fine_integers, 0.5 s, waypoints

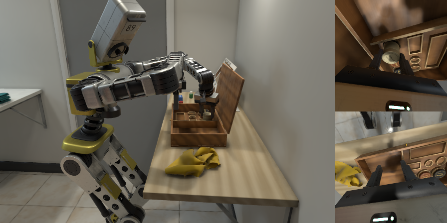R 333 61 963, 0 0 -100, -16 99 0, 52. L 478 168 884, 9 24 -97, -94 35 1, 44. Base. Camera 494 -969 1311, -18 92 -34, 98 19 -1
33329,6108,96296,2526,-31314,-30,5194,47772,16758,88364,-16629,24025,2251,4418,0,0,0

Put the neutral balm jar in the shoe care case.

33326,6108,96300,2524,-31314,-29,5194,47751,16766,86806,-16613,24026,2227,3464,-12,-3,0
